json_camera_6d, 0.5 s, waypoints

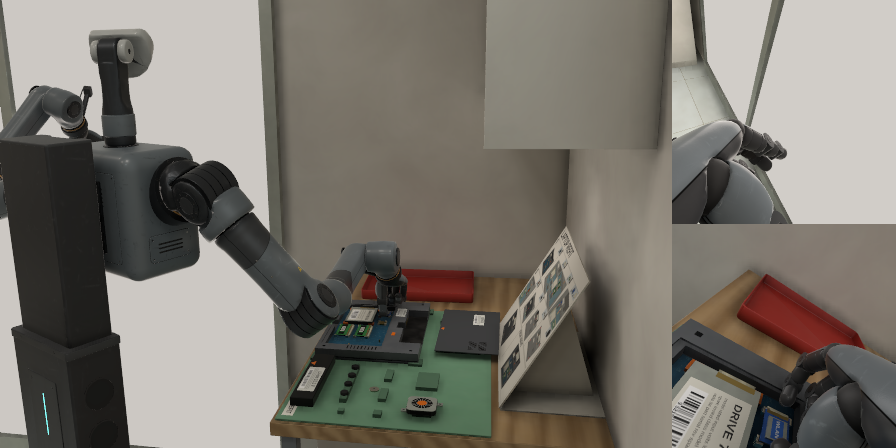R 131 222 1810, -1 94 34, 36 -32 88, 16, tips 17 24 108, 26 69 109, 6 44 73, -13 40 66. L -622 -178 1928, 65 49 58, 75 -32 -58, 96, tips 17 13 122, 29 -106 123, 6 -107 125, -18 -107 121. Base. Camera 666, -3 -97 -23
{"right": {"position": [0.131, 0.222, 1.810], "rotation": [-0.932, -0.129, 0.340, 0.364, -0.318, 0.876], "gripper": 0.016, "thumb": [0.017, 0.024, 0.108], "index": [0.026, 0.069, 0.109], "middle": [0.006, 0.044, 0.073], "ring": [-0.013, 0.040, 0.066]}, "left": {"position": [-0.622, -0.178, 1.928], "rotation": [0.098, -0.809, 0.580, 0.751, -0.323, -0.577], "gripper": 0.096, "thumb": [0.017, 0.013, 0.122], "index": [0.029, -0.106, 0.123], "middle": [0.006, -0.107, 0.125], "ring": [-0.018, -0.107, 0.121]}, "base": [0.000, 0.000, 0.000]}

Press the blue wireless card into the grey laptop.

{"right": {"position": [0.137, 0.217, 1.831], "rotation": [-0.930, -0.060, 0.361, 0.352, -0.422, 0.836], "gripper": 0.016, "thumb": [0.018, 0.024, 0.108], "index": [0.026, 0.069, 0.109], "middle": [0.006, 0.044, 0.075], "ring": [-0.013, 0.040, 0.066]}, "left": {"position": [-0.622, -0.178, 1.928], "rotation": [0.098, -0.809, 0.580, 0.751, -0.322, -0.577], "gripper": 0.096, "thumb": [0.017, 0.013, 0.122], "index": [0.029, -0.106, 0.124], "middle": [0.006, -0.107, 0.125], "ring": [-0.018, -0.107, 0.121]}, "base": [0.000, 0.000, 0.000]}
